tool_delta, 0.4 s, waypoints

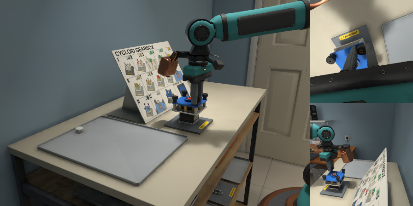R 141 283 869, 0 100 0, -62 0 -78, 21. Base. Camera 399, 0 32 95, 100 0 0

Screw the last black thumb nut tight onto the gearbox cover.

R500500499500500625479 B501500500
